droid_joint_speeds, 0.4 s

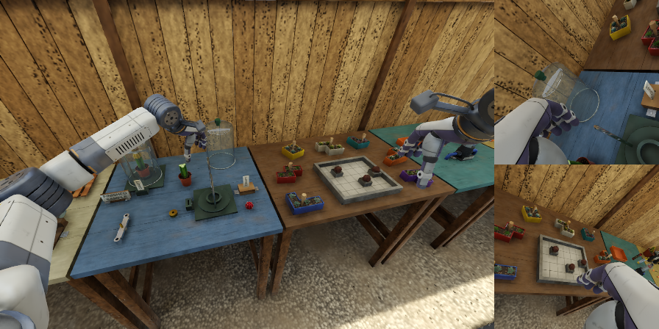R joints 80 47 -51 106 -119 98 -134, 581 -229 384, 0 0 -100, 100 0 0, 96, tips 15 -12 123, 21 106 124, 4 106 125, -13 107 122, -28 104 102. L joints 68 57 -56 86 61 -71 19, 655 382 253, 0 8 -100, -100 8 0, 78, tips 15 0 124, 21 -93 126, 4 -94 125, -12 -94 122, -28 -95 107. Torso joints 760. Base. Camera 132 25 665, 75 23 -61, 29 -96 0

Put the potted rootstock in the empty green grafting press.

[0.00, 0.00, 0.00, 0.00, 0.00, 0.00, 0.00, 0.00, 0.000, 0.000, 0.000, 0.000, 0.000, 0.000, 0.000, 0.000, 0.000, 0.000, 0.000, 0.000, 0.000, 0.000, 0.000, -0.10, -0.13, -0.09, -0.77, 0.18, 0.50, -0.71, 0.19, 0.000, 0.000, 0.000, 0.000, 0.000, 0.000, 0.000, 0.002, 0.000, 0.000, 0.000, 0.000, 0.000, 0.000, 0.000, 0.000, 0.000, 0.000, 0.000]
